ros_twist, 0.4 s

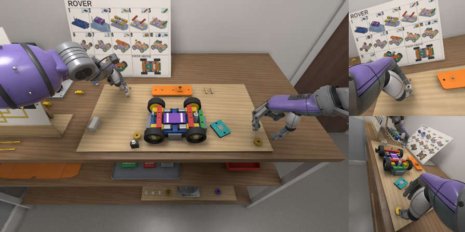R 439 -258 879, -13 12 -98, 70 71 0, 33, tips 15 23 124, 24 71 126, 6 71 125, -10 40 67. L 647 187 864, 9 -33 -94, -96 -26 0, 2, tips 15 -33 124, 16 -57 126, 6 -43 71, -10 -40 63. Base. Head 0 50. Camera 179 0 1254, 64 0 -77, 0 -100 0

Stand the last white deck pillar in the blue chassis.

right_twist: {linear: {x: 0.000, y: 0.000, z: 0.000}, angular: {x: 0.00, y: 0.00, z: 0.00}}
right_gripper: {position: 0.034}
right_thumb: {thumb_x: 0.000, thumb_y: 0.000, thumb_z: 0.000}
right_index: {index_x: 0.000, index_y: 0.000, index_z: 0.000}
right_middle: {middle_x: 0.000, middle_y: 0.000, middle_z: 0.000}
right_ring: {ring_x: 0.000, ring_y: 0.000, ring_z: 0.000}
left_twist: {linear: {x: -0.123, y: -0.098, z: 0.121}, angular: {x: 0.00, y: 0.01, z: -0.20}}
left_gripper: {position: 0.000}
left_thumb: {thumb_x: 0.000, thumb_y: 0.000, thumb_z: 0.000}
left_index: {index_x: 0.000, index_y: 0.000, index_z: 0.000}
left_middle: {middle_x: 0.000, middle_y: 0.000, middle_z: -0.007}
left_ring: {ring_x: 0.000, ring_y: 0.000, ring_z: -0.007}
cmd_vel: {linear: {x: 0.000, y: 0.000}, angular: {z: 0.000}}
head: {pan: 0.00, tilt: 0.00}
